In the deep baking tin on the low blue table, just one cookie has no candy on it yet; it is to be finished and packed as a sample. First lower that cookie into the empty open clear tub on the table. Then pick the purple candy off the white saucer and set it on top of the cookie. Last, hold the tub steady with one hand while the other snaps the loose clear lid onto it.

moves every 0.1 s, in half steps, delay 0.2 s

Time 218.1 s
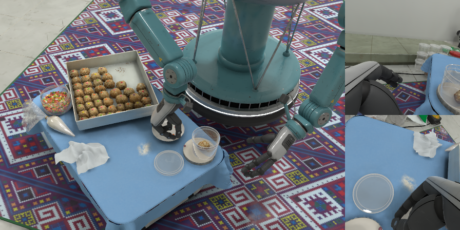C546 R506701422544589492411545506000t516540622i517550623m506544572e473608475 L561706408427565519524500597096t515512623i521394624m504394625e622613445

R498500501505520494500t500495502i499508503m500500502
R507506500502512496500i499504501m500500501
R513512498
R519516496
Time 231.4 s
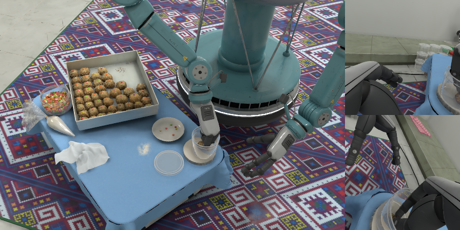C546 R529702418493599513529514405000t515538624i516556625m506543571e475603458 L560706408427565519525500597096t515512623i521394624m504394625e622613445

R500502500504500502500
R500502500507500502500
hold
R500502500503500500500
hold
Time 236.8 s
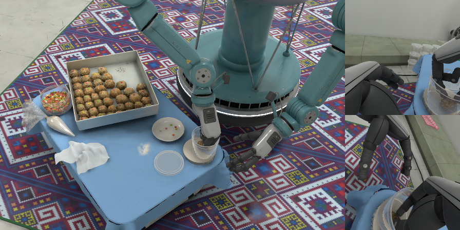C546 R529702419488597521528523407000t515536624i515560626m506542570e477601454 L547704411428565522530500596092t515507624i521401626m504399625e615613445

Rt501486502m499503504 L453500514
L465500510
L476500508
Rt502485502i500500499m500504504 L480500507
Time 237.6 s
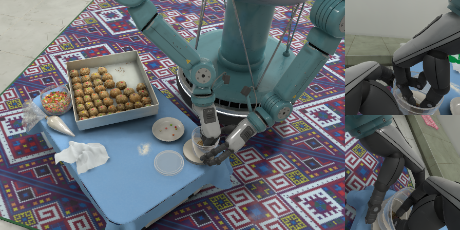C546 R529702419488597521528523407000t515537623i516558625m506543570e477601454 L532704416428565524531500595092t515507625i521400626m504399625e603613446

Rt502482503
Ri500501501
Lt500497500i500503500m500504500
Rt502482503m500504505 Lt500491500i500509500m500510500
Lt500489500i500511500m500512500
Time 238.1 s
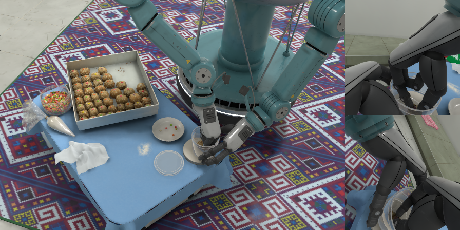C546 R529702419488597521528523407000t515537623i516560626m506543570e477601454 L531704416428565524531500595092t515507625i521400626m504399625e603613446

Lt500490500i500510500m500512500
Rt503482502 Lt499490500i500510500m500511500
Rm500505505 Lt499502500i500498500m500505500
Rt503482502 Lt500499500i500499500m500499500
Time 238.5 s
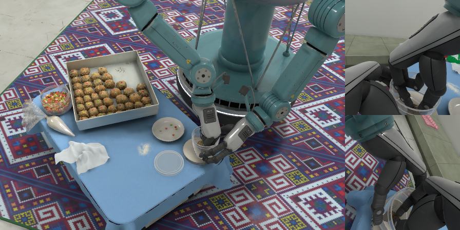C546 R529702419488597521528523407000t515536624i516560626m506542570e477601454 L531704416428565524531500595070t516496625i521410626m504412625e603613446

Rt503481502 Lt500495500i500502500m500500499
Rt503480502m499505506 Lt501492500i500504500m500501500
hold
Rt503479502 Li500504500m500503500
Lt500494500
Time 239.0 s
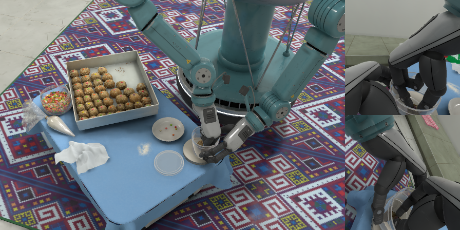C546 R529702419488597521528524407000t515537623i516560626m507543570e477601454 L531704416428565524531500595069t515496625i521410626m504413625e603613446

Rt503478502
Rt503477503
hold
R500500500
hold
R499498498m500506506
hold
R500496500
R500496500t504477502
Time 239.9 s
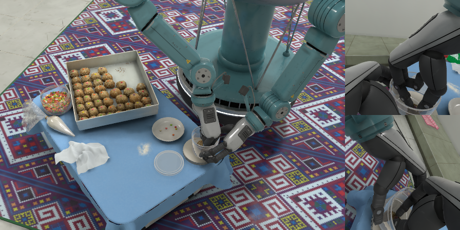C546 R529702419488597521528524407000t515537623i516560626m506543570e477601454 L531704415428565524531500595069t516496624i521410625m504414625e603613446

R500496500m499506507
R500494500
Rt504476503
R502496499
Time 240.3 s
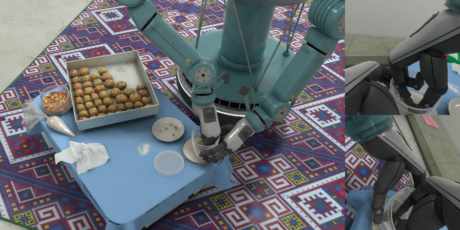C546 R529701419488597521528524407000t515538623i516560626m506543571e477601454 L531704415428565524531500595068t516495624i521410625m504414625e603613446

Rt504478503 Lt500493500i500505500m500503500
hold
Rt505480502
hold
R500498500
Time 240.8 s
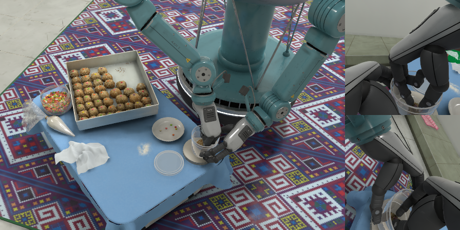C546 R529701419488597521528524407001t515535623i516560626m506543571e476601454 L531704416428565524531500595067t515495624i521412625m504415625e603613446

Rm500505505
R500498500t504480503
R499498498t504481503
R499496498
hold
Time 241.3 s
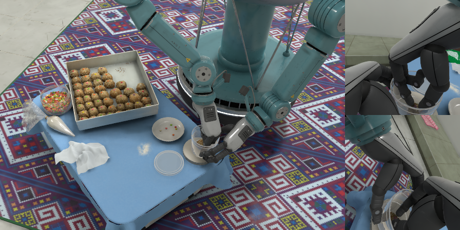C546 R529700419488597521528524407001t516535623i516560626m506543571e476601454 L531704415428565524531500595067t515495624i522412625m504415625e603613446

R502496499t504482502
R502494499t504483502
R502494499
R500496500t503484502m500504504 Lt501493500i499506500m500503500
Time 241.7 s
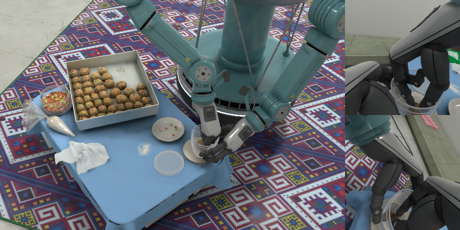C546 R529700419488597521528524407002t516535624i516560626m506544572e476601454 L531704416428565524531500595066t515494624i522412625m504416625e603613446

R500496500t502484502
R500494500t502485502
Rt501485502
hold
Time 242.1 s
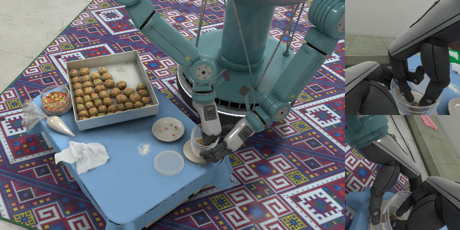C546 R529699419488597521528524407003t517534624i516560626m506544572e475600454 L531704416428565524531500595063t516494624i521412625m504418625e603613446

Rt501486502m500503503
Rt501486502
R500498500498500497500 L500500500498500497500
R497500502493500488500t500487502m499503503 L498498501493500488500t499493500
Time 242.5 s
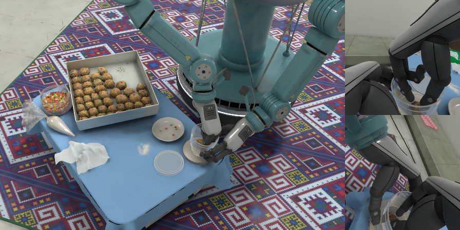C546 R529698419488597521528524407003t516534624i516560626m506544572e475600454 L531704416428565524531500595063t516493624i521413625m504418625e603613446

R494500505487500479500t500488502 L497496502487500479500
R491500504487500475500 L497492502485500476500
R492504506487498475500t500492501 L497492500485500476500
R495504506490498480500t500496500m500502502 L498494497489500481500
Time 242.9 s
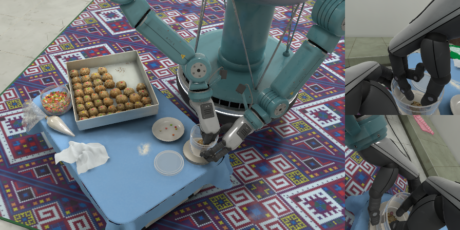C546 R528698418498599515530515406009t516529625i516560626m506545573e469601459 L531704416435573520531502595062t515493624i520413625m504419625e608614453

R495504506493500488500t500500499m500500501e488504521 L499496498493500488500t501492500i500505500m500502500
Rt500502499i500500499m500499500 L500498500t501493500i500504500m500503500
R500504503499500498500t500503499m500498499 L500498500499498498500t501493500
Rt500501500i500502500m500497499 Li500503500m500503500
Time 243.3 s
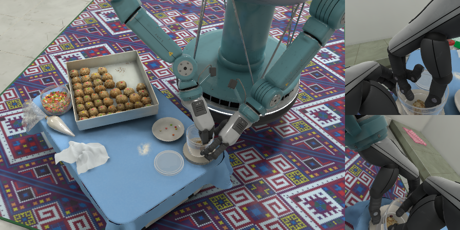C546 R528698419510599508532505405012t516526625i516559626m506547575e467602464 L532703416445582514532505595056t515489624i520417625m504420625e607614459

Rt500501500i500501500 Lt501495500
R498500501t500510497i501492497m500498499 Lt501497500i500501500m500501500
Rt502524492i504479491m501500497 Lt500499500m500499500
R497500500t504535484i506469483m501500497 Lt500501500i500499500m500498500
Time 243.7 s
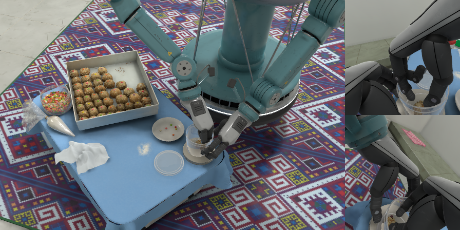C546 R528699419510599508532505405007t516529625i516558625m506544574e466602464 L532703416445582514531505595053t515488625i520418625m504423625e607614459

Rt504530485i505474484m500500497 Lt500504500i500497500m500497500
Ri501476485m500500497 Lt500504500i500496500m500496500
Ri504476485m500500497 Lt500509500i500492500m500489500
Rt504493503i498511504m500500504 Lt500513500i500488500m500485500
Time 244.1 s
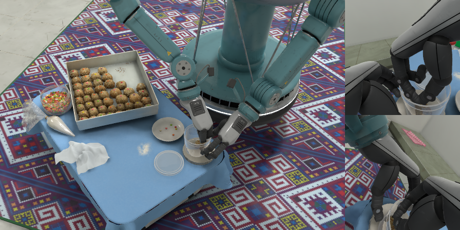C546 R527699419510599508532505405000t512542621i518547621m506544571e466602464 L531703415445582514531505595055t515489625i520417625m504421625e607614459

Rt504498503i498507504 Lt500517500i500484500m500482500
R500500500t504499503 L500500500i500490501m500486500
Rt501503502 L502500499i501493500
R498496501t500504501i500497501 L509500499501500502500
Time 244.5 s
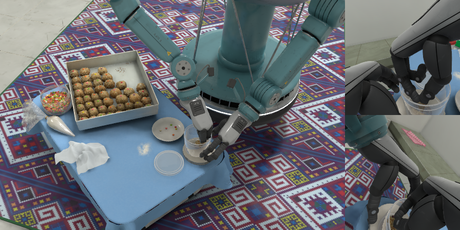C546 R527699419510599508532505405000t514538623i517554625m506544574e466602464 L531703415445582514531505595087t515504625i521402626m504404626e607614459

R497490500t501504499i501495499 L519502496502498503500
R497488500t503519492i504480492m500500498 L527502493503498508500
R496488501t504531484i506469483m500500497 L537504490504498509500
R493484500501502502500t503523490i505478489m500500497 L552506487505498511500
